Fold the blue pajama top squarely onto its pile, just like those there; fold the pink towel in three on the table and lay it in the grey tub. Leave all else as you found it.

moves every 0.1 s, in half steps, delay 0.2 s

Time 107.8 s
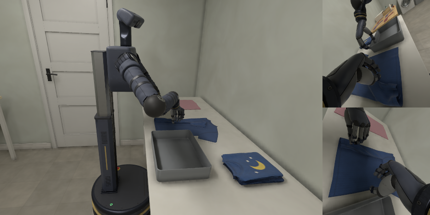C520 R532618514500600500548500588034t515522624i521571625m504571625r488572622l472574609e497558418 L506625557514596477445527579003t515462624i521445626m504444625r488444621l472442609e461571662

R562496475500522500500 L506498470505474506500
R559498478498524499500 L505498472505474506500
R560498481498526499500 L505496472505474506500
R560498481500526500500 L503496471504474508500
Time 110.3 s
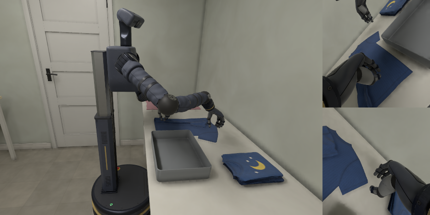C520 R589616497500600500595500530034t515522624i521571625m504571625r488572622l472574609e511561431 L510623530500600500401500514003t515462624i521444626m504444625r488444621l472442609e464605606

Lt501541498i496460497m502508457r502517455l508521467
Lt501531496i495474495m501499467r501505458l505513458
Lr500496476l501502470
Lr500497492l499498485
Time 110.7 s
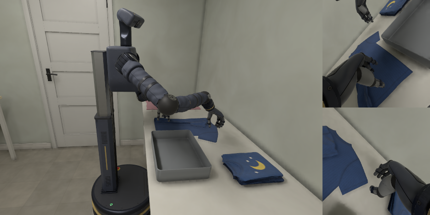C520 R589616497500600500595500530034t515522624i521571625m504571625r488572622l472574609e511561431 L510623530500600500401500514057t515502626i518401626m506459583r490464583l480462585e464605606

Lr500499496l500500496
Lr500500498l500500498
Rt500497501i500504502m500497499r500499499 Ll500500498
Rt500487502i498515503m500484488r500490495l501495499
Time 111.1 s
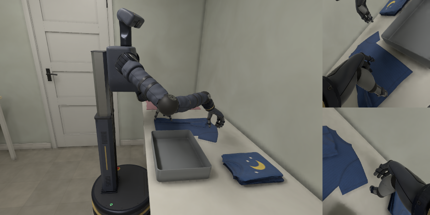C520 R589616497500600500595500530034t515522624i521571625m504571625r488572622l472574609e511561431 L510623530500600500401500514072t515512623i515395624m506456575r490460567l479462562e464605606

Rt500476501i496526500m501476472r501476479l505477491
Rt501472498i495526497m502478457r502471460l507466472 Ll500499499
Rt500478497i496519496m502491466r502481455l505472458
Rt500488497m501498484r501493468l502489463
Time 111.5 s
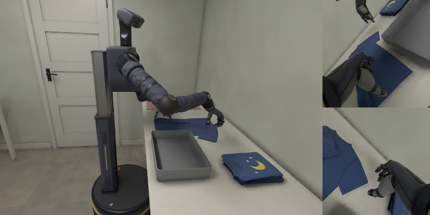C520 R589616497500600500595500530057t515500626i517597626m505546595r489546599l477549598e511561431 L510623530500600500401500514072t515512623i515395624m506456575r490460567l479461560e464605606

Rm500499494l500499482
Rm500499495r500500495l500502493
Rl500501497
Rt501499500m500500498l500501497
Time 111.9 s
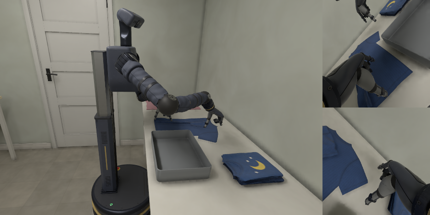C520 R589616497500600500595500530072t515488623i515606624m506544576r490540567l479538562e511561431 L510623530500600500401500514072t515512623i515395624m506456575r490460567l478461560e464605606

hold
Rt500499500
Rt499500500
hold
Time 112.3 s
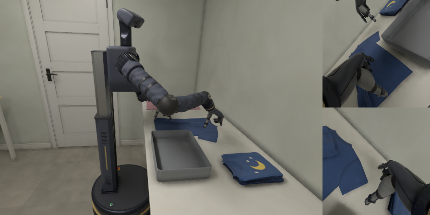C520 R589616497500600500595500530073t515487623i515606624m506544574r490540566l478539560e511561431 L510623530500600500401500514072t515512623i515395624m506456575r490460567l478461560e464605606

Rt500501500
hold
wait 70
Le510496502
Le532488513
